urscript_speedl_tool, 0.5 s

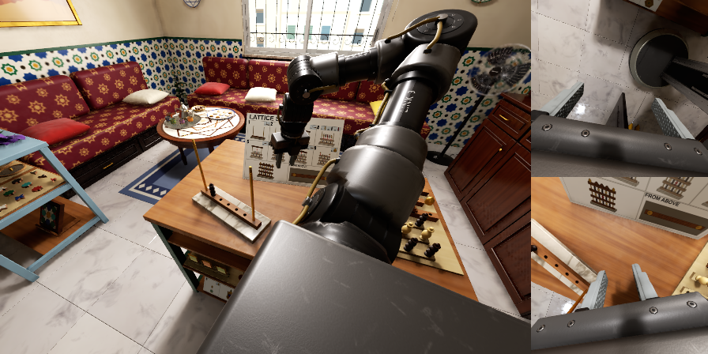R 69 389 541, -7 98 17, 95 1 31, 41. L -329 365 -7, 0 100 0, 96 0 -27, 110. Base. Head -62 40. Camera 1373, 0 64 77, 100 0 0

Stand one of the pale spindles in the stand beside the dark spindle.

speedl(in_tool([-0.113, 0.202, 0.045, 0.00, -0.05, 0.00]), a=5) # right
rq_move(161) # right
speedl(in_tool([0.000, 0.000, 0.000, 0.00, 0.00, 0.00]), a=5) # left
rq_move(0) # left
set_base([0.000, 0.000, 0.000])
set_head([0.00, 0.00])
